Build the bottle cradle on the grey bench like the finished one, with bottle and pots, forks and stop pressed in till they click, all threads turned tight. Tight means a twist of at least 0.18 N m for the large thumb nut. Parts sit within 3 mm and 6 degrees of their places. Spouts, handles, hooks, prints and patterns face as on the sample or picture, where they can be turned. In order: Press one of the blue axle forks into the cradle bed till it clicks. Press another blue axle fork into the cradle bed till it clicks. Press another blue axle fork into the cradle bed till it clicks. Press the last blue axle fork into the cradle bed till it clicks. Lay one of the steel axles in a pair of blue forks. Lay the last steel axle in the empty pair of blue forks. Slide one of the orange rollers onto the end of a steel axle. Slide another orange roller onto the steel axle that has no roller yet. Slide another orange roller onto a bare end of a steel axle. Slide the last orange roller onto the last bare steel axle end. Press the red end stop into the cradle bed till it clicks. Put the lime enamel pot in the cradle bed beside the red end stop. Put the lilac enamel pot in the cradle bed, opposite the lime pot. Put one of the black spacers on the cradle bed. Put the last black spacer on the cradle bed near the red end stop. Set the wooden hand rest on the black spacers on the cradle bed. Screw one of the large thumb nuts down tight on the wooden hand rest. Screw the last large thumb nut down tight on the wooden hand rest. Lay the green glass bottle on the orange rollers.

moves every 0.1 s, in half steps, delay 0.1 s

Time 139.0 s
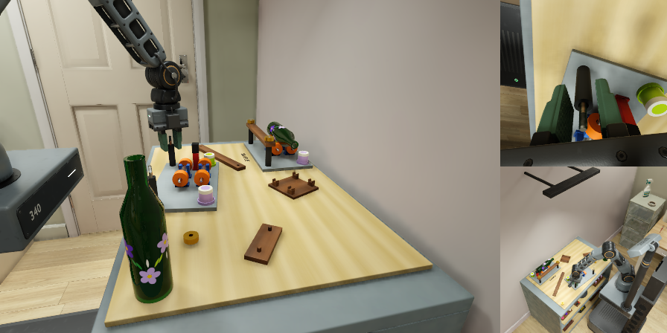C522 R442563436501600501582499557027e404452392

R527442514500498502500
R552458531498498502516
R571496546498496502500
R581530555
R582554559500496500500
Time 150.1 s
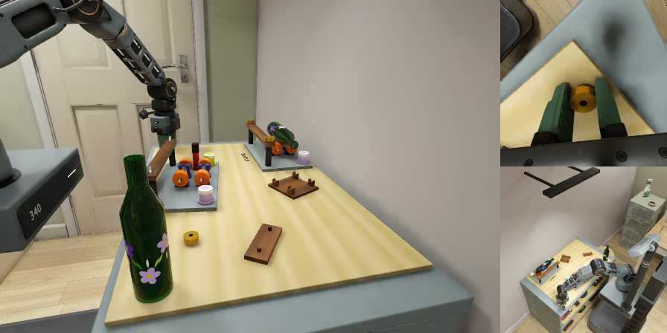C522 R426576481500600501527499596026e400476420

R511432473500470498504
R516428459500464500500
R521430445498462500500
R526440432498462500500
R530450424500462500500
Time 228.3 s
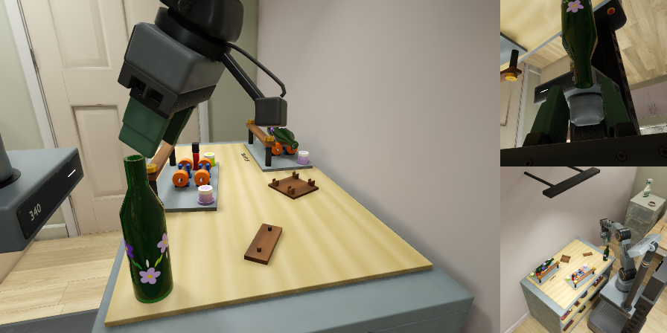C522 R469525322452587511477500403036e418452342

R482532505
R476542507
R476544507
R476542505
R480534503
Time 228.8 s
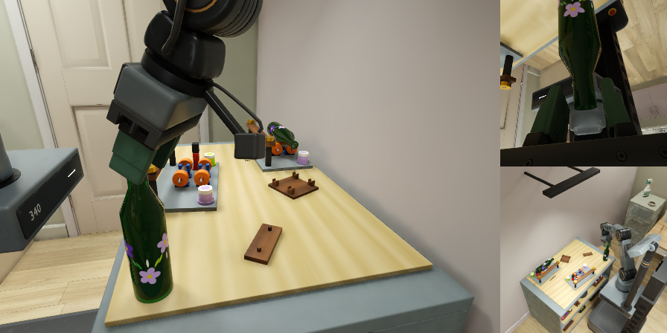C522 R464534324452587511477500403036e418452342

R488520503
hold
hold
R500500500500500500476
hold
hold
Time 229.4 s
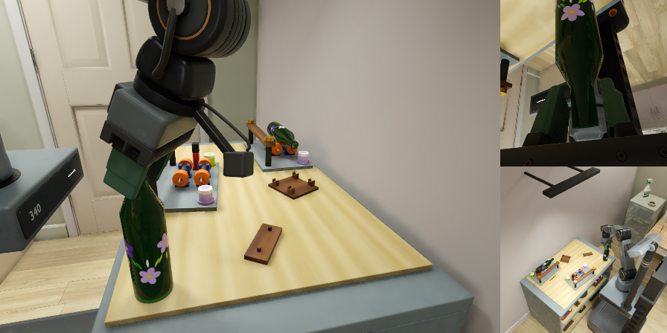C522 R462538324452587511477500403032e417452342

hold
hold
hold
R500496500500498500500
R500482500
R502470502504496496500
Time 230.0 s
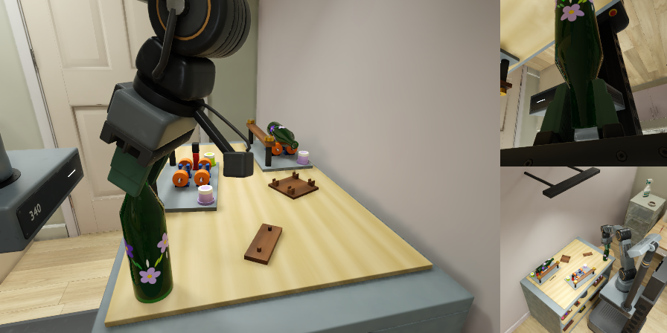C522 R462538324452587511477500403023e417452342

R504470502509488489500
R504478504513482483500
R505484510517478481500
R505484516519476479500
R507488520519476479500
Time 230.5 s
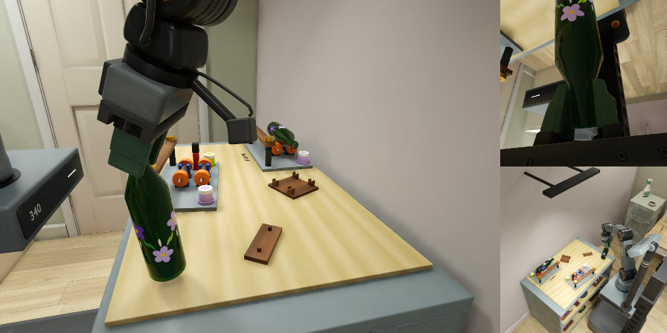C522 R463532325460590514490511401023e412448343

R505490522519476479500
R505492526521474477500
R506494530521474477500
R506498532519476479500
R506500536519476479500
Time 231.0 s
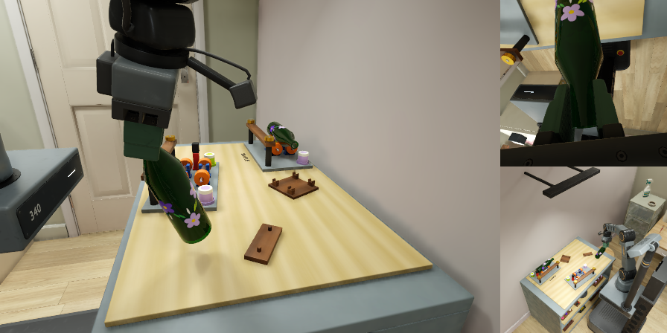C522 R465530332476594524519529406023e406444346

R504502538521476477500
R502504538521476477500
R502508538521476479500
R504510540521476479500
R502514542521476479500
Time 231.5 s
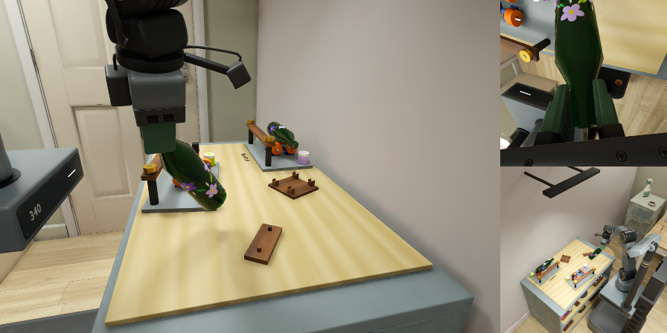C522 R465531341487593535543537417023e403443347

R500514542521476479500
R500516542521476477500
R502516542521476477500
R501520544521476477500
R500520542521476479500
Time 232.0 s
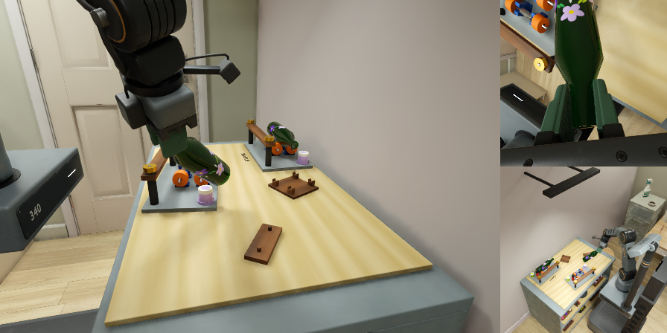C522 R466536352496587549567539437023e403443348

R498522542521476479500
R498522542521476477500
R498524542521478477500
R496526540521476477500
R496526538521476477500
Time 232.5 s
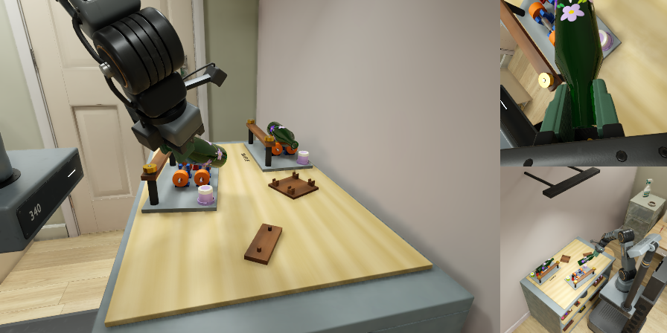C522 R466542364500577563586533460023e408445348

R496526540523476477500
R496526540523476479500
R496526538521476479500
R496526534521478477500
R496526534521478477500
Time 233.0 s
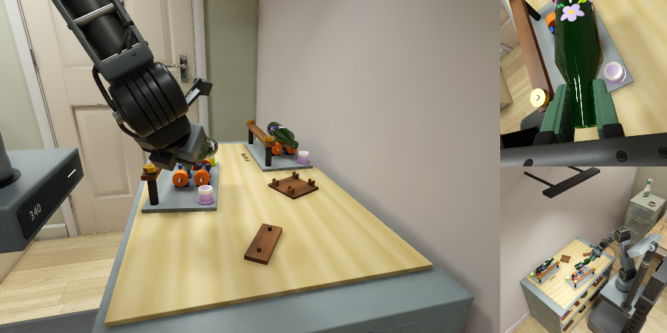C522 R465549374498565576597519485023e416450347

R496524530519480479500
R495522526517482481500
R495518522515484485500
R497514518513486489500
R499506510508492494500
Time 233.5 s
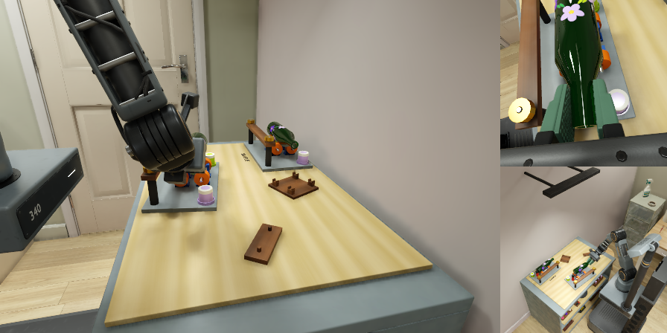C522 R464556382495553584600502505023e425457348

hold
R498498500502500500500
R500500500504500500500
hold
R500498498
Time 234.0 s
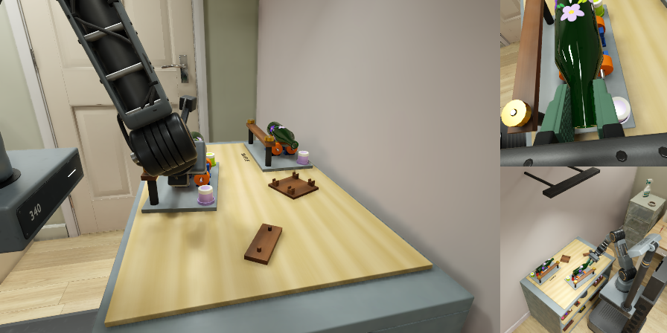C522 R464557383493551586600499509023e427458348

hold
hold
hold
R498498500
hold
hold
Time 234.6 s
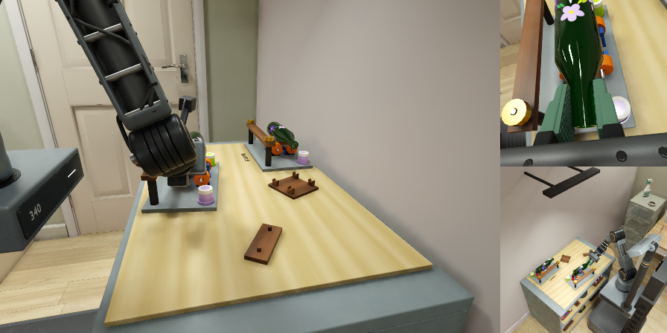C522 R464557383493550586600499509023e427458348

R500500500
R500510502
R500520506
R500524506
R500522506
R498516504
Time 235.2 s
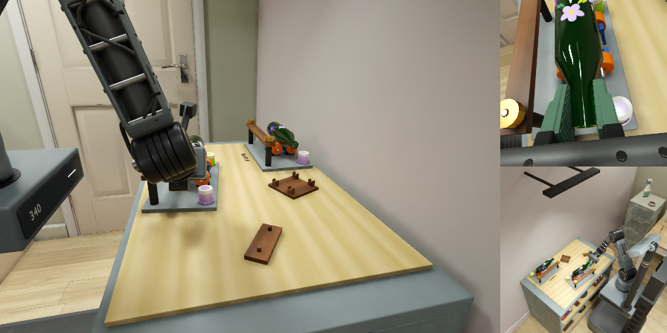C522 R464561384493550586600499509023e430461348

R498512502
R498508500
R500504500
hold
hold
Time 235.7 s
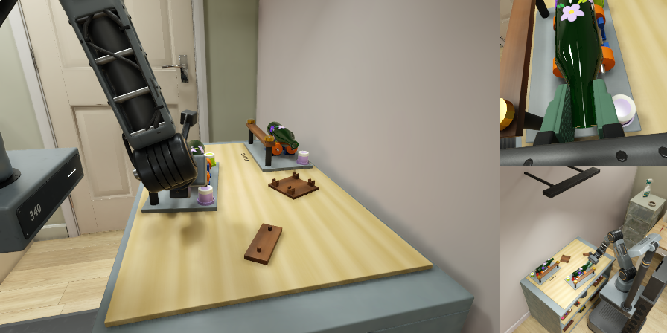C522 R464563385493550587600499508023e431463348

R500498500502500500500
hold
hold
hold
R500500500500500500510
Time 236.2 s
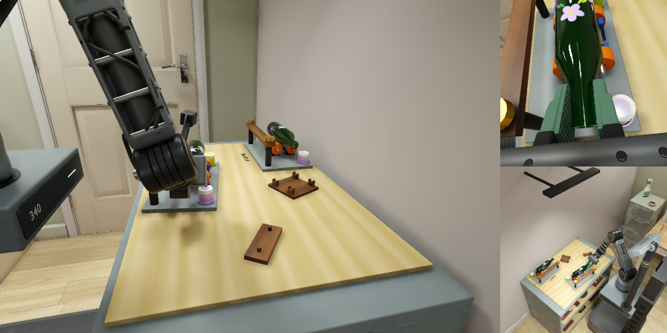C522 R464563385494550587600499508023e431463348

R500500500500500500508
hold
hold
hold
hold
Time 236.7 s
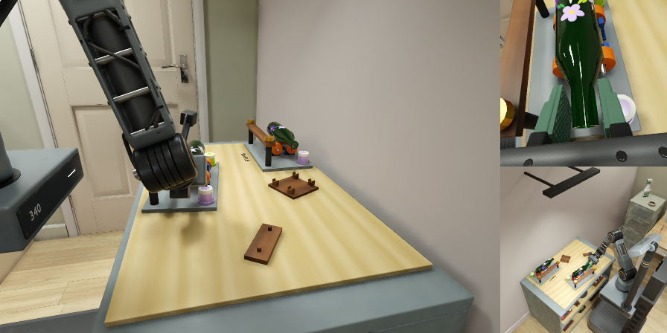C522 R464563385494550586600499508031e431463348

hold
R500488500
R500470500498500500500
R498450500
R498438500
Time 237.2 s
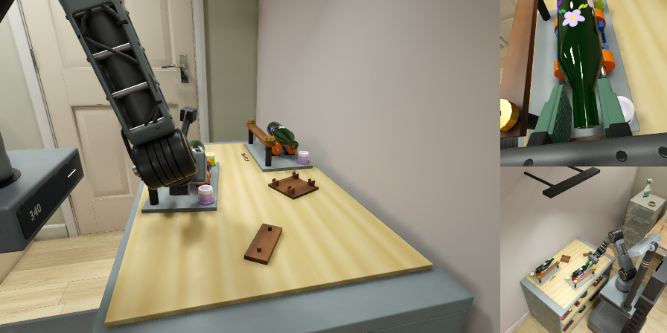C522 R464559385494550586600499508031e427459348

R500428500
R500420500
R500412500
R500406500
R502416500
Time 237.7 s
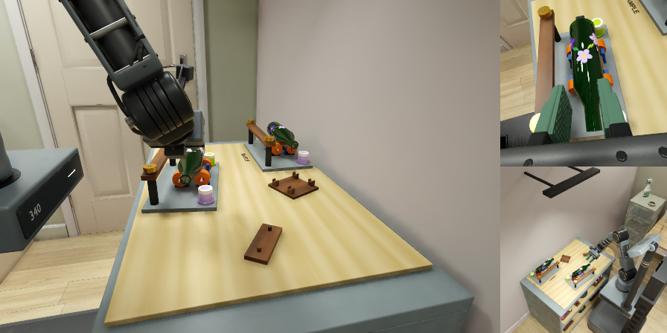C522 R464541385494551586600499508031e416449350

R500434500
R500464502
hold
hold
hold
